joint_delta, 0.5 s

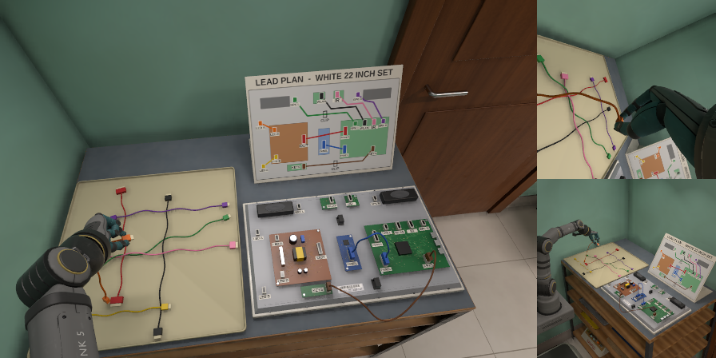R joints -44 0 -19 98 -28 41 11, 511 140 1032, 23 -28 -93, 92 37 12, 2, tips 13 29 104, 13 50 106, 5 38 53. Torso joints 424. Base. Camera 208 -112 1601, 58 -7 -81, -12 -99 0

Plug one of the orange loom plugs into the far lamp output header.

R547448459482553594496499t502512496i502488496m500500500 B500500500
